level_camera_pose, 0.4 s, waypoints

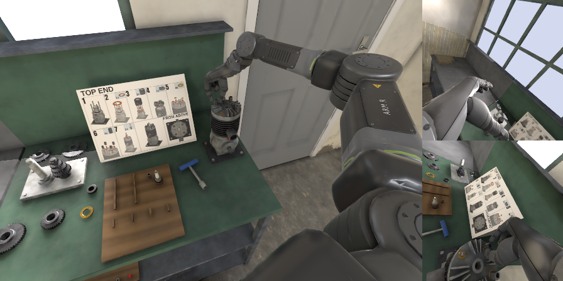R 17 416 628, 0 100 0, -92 0 38, 7, tips 15 31 125, 15 63 126, 7 43 74, -10 41 66, -22 39 60. L -454 41 -33, 7 43 90, 100 3 -9, 96, tips 15 12 123, 21 -106 124, 4 -106 125, -13 -107 122, -28 -104 102. Base. Head -34 45. Camera 1473, 0 71 70, 100 0 0
R504604407500600500408500538007t500500500i500500500m500500500r500500500l500500500 L387510242507543590600503491096t500500500i500500500m500500500r500500500l500500500 B500500500 E500500

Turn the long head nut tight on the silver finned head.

R504606407500600500408500538000t501512497i501488497m500500498r500500498l500500498
